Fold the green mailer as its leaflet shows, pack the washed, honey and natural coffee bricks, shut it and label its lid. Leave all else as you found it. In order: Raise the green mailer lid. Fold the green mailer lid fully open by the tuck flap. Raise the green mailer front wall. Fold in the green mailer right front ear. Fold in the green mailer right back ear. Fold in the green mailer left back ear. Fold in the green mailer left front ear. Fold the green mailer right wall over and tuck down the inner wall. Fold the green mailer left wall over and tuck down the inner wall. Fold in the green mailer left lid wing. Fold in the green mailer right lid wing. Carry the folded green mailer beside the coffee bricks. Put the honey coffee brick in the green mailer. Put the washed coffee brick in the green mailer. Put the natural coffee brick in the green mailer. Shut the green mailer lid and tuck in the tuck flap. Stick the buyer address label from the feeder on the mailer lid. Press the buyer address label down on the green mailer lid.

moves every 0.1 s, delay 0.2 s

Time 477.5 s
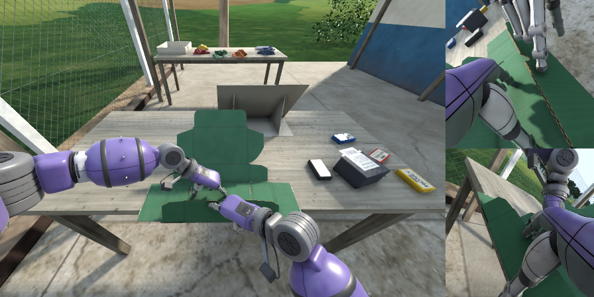C543 R501618293472593522426464557070t515488623i515601625m506544574r490540566e566607210 L489625317500600501400500499073t514513623i515393623m506456575r490460566e408553281 E500543

Li502502501
Lt503496501
R501504498500500500500i500496501
R500504484503500505500 Li501503501
R500504469507500511500i500496501
R499507467510500514500
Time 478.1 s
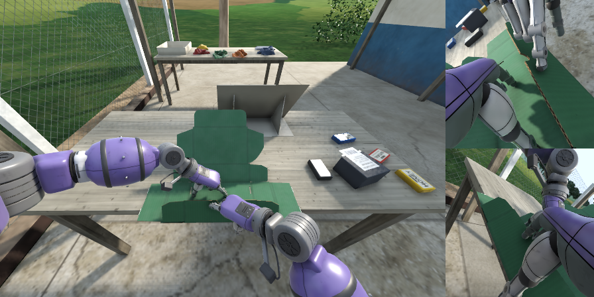C543 R501618293472593523426464556068t515488623i514599625m506544574r490540566e566607209 L489625318500600501400500499073t515513623i516393623m506456575r490460566e408553281 E500543

R498511472511500515500i500499500 Li501503501
R497515479510500515500i501501500 Li501504501
R497515482510499515500i501508498
R518514488505499504500i501510498 Lt503495501i501505502
